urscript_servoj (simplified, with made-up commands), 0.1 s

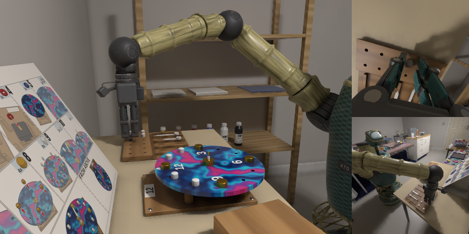R joints 137 22 38 79 -41 -76 36, 845 -178 50, -1 -1 -100, -9 -100 1, 28. Torso joints 247. Camera 889 598 284, -23 -94 -25, -97 24 -2
servoj([2.3884, 0.3815, 0.6579, 1.3870, -0.7134, -1.3323, 0.6211])
rq_move(192)
set_torso([0.247])

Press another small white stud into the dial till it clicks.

servoj([2.3871, 0.3810, 0.6562, 1.3894, -0.7147, -1.3283, 0.6225])
